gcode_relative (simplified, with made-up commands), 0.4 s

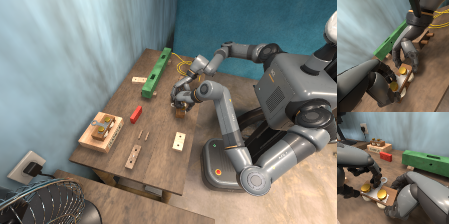R 529 -56 29, -13 56 -82, 99 2 -15, 43, tips 16 17 123, 26 77 124, 6 77 125, -14 43 56. L 522 20 57, 0 0 -100, -86 51 0, 34, tips 17 -22 123, 26 -72 125, 6 -72 124, -13 -40 66. Base. Camera 608 555 674, -1 -62 -78, -100 -6 6

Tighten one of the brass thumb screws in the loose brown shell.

T1 G91 G1 X0.0 Y0.0 Z0.0 A0.0 B0.0 C0.0 S28.3
T2 G91 G1 X0.0 Y0.0 Z0.0 A0.0 B0.0 C0.0 S15.7
T2 M100 (thumb) -0.1 -11.5 1.0
T2 M100 (index) -0.9 13.4 0.0
T2 M100 (middle) 0.0 11.5 1.0
